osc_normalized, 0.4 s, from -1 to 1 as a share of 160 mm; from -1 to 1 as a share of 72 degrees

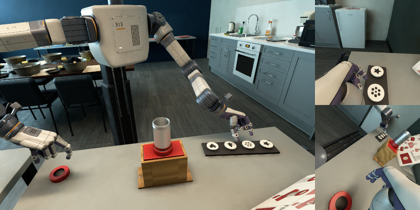R 304 -472 113, 0 1 -100, 49 87 1, 86, tips 15 -4 124, 23 97 126, 7 97 125, -10 40 66, -21 39 59. L 677 168 56, 58 -16 -80, -26 -97 0, 43, tips 15 -7 124, 15 -86 126, 6 -43 74, -10 -40 66, -21 -39 60. Base. Camera 874 -459 509, -69 56 -46, 66 75 -6

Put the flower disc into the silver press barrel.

[-0.145, -0.020, -0.322, -0.001, 0.002, 0.164, -0.80, 0.000, 0.000, 0.000, 0.000, 0.000, 0.000, 0.000, 0.000, 0.000, 0.000, 0.000, 0.000, 0.000, 0.000, 0.000, 0.000, 0.000, 0.000, 0.000, 0.000, 0.000, 0.12, 0.000, 0.000, 0.000, 0.000, 0.000, 0.000, 0.000, 0.000, 0.000, 0.000, 0.000, 0.000, 0.000, 0.000, 0.000, 0.000, 0.000, 0.000]
